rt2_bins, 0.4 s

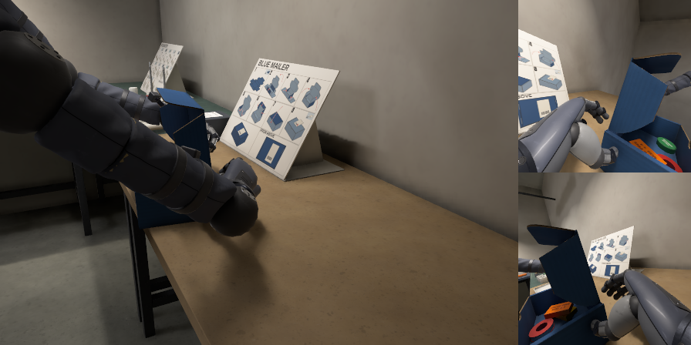R 527 -137 873, -23 84 -50, 79 46 40, 53, tips 14 12 124, 21 80 125, 4 80 125, -13 80 122, -27 82 110. L 534 85 874, -28 -83 -49, -76 50 -41, 52, tips 15 -13 124, 24 -80 126, 7 -79 125, -10 -40 66, -21 -39 60. Base. Camera 343 -860 1170, 33 88 -34, 94 -35 1

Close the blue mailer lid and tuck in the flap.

0 150 127 128 128 128 128 127 128 128 128 128 128 128 128 128 128 128 128 128 128 128 128 151 128 128 128 128 128 127 128 127 128 128 128 128 128 128 128 128 128 128 128 128 128 128 128 128
